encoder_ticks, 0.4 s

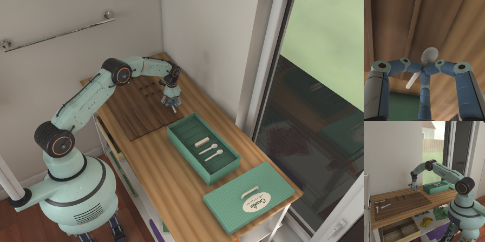R joints 74 63 58 9 57 23, 153 -643 47, 0 0 -100, -20 -98 0, 5, tips 0 -15 133, 7 5 131, -5 5 132. Torso joints 281. Base. Camera -956 -32 1274, 58 -35 -73, -52 -85 0
2895,2759,2711,2146,2699,2305,5,0,-15,133,7,5,131,-5,5,132,281,0,0,2048

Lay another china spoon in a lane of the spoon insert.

2910,2719,2724,2144,2729,2327,0,0,-8,129,4,2,128,-2,-2,128,281,0,0,2048
